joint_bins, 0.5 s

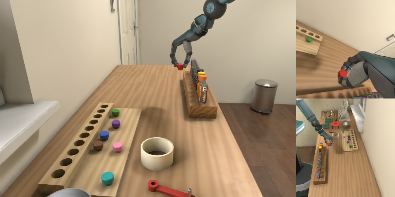R joints 9 20 120 3 0, 577 -65 177, 0 0 -100, 99 -16 0, 22, tips 15 29 124, 24 65 125, 7 65 125. Torso joints 687. Base. Camera 257 750 394, 46 -80 -39, -87 -50 -1

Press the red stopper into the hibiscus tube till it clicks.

168 128 134 122 128 19 128 128 128 128 128 128 128 128 128 128 128 128 128
